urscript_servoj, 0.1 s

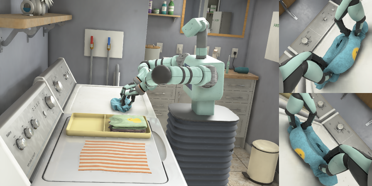R joints 66 50 -67 129 58 -97 108, 453 -72 11, 17 5 -98, 96 24 18, 3, tips 15 33 103, 18 50 105, 3 48 105. L joints 90 53 -93 128 55 -83 122, 453 67 11, 17 -4 -98, -96 24 -17, 6, tips 14 -32 103, 18 -51 105, 3 -51 104. Torso joints 269. Base. Camera 573 1702 529, -11 -96 -26, -99 9 8
servoj([1.1559, 0.8774, -1.1686, 2.2431, 1.0072, -1.6911, 1.8856]) # right
rq_move(244) # right
set_thumb([0.015, 0.033, 0.103]) # right
set_index([0.018, 0.050, 0.105]) # right
set_middle([0.003, 0.048, 0.105]) # right
servoj([1.5770, 0.9240, -1.6260, 2.2369, 0.9671, -1.4517, 2.1353]) # left
rq_move(237) # left
set_thumb([0.014, -0.032, 0.103]) # left
set_index([0.018, -0.051, 0.105]) # left
set_middle([0.003, -0.051, 0.104]) # left
set_torso([0.269])
set_base([0.000, 0.000, 0.0000])

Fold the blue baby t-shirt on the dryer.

servoj([1.1624, 0.8798, -1.1681, 2.2479, 1.0369, -1.7040, 1.8888]) # right
rq_move(255) # right
set_thumb([0.015, 0.043, 0.100]) # right
set_index([0.018, 0.041, 0.102]) # right
set_middle([0.004, 0.044, 0.103]) # right
servoj([1.5815, 0.9270, -1.6259, 2.2467, 0.9861, -1.4570, 2.1358]) # left
rq_move(255) # left
set_thumb([0.014, -0.040, 0.101]) # left
set_index([0.018, -0.044, 0.103]) # left
set_middle([0.004, -0.049, 0.104]) # left
